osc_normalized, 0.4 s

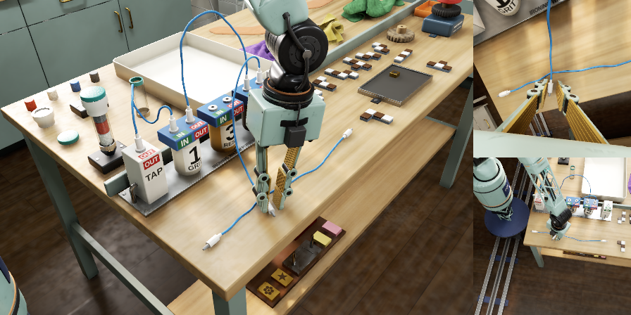R 596 -390 27, -11 6 -99, 88 -45 -12, 23. Camera 98 -810 641, 55 57 -61, 69 -72 -5

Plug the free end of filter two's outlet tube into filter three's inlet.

[-0.001, 0.000, 0.000, 0.000, 0.000, 0.000, 0.99]
